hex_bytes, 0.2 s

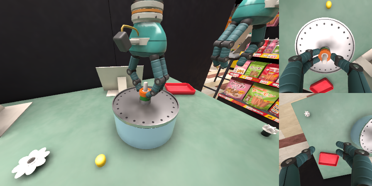R 267 55 278, 0 100 0, -98 0 -19, 55, tips 0 -36 146, 12 35 147, -12 35 147. L 15 120 230, 1 100 0, -77 0 63, 24, tips 0 21 145, 12 -21 146, -12 -21 146. Base. Head -11 30. Camera 250, 0 50 87, 100 0 0

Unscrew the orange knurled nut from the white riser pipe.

8008008008008008009058008008008008008008008008008057FB7E97FA7F729CECC800800800800800800800800800800800800800800
